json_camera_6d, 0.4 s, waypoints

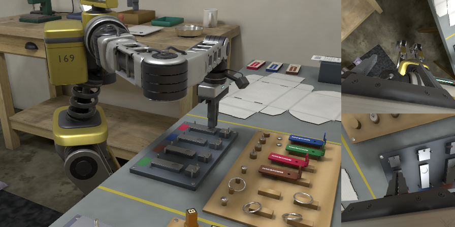R 116 25 1017, 1 92 39, -46 34 -82, 4. L -138 -395 1340, 0 92 39, 26 37 -89, 110. Base. Camera 457, 0 -92 -39
{"right": {"position": [0.116, 0.025, 1.017], "rotation": [0.888, 0.173, -0.426, -0.460, 0.344, -0.819], "gripper": 0.004}, "left": {"position": [-0.138, -0.395, 1.340], "rotation": [0.965, -0.105, 0.242, 0.264, 0.373, -0.890], "gripper": 0.110}, "base": [0.000, 0.000, 0.000]}

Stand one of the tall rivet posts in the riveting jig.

{"right": {"position": [0.115, 0.033, 1.021], "rotation": [0.888, 0.173, -0.426, -0.460, 0.343, -0.819], "gripper": 0.000}, "left": {"position": [-0.138, -0.395, 1.340], "rotation": [0.965, -0.104, 0.242, 0.263, 0.373, -0.889], "gripper": 0.110}, "base": [0.000, 0.000, 0.000]}
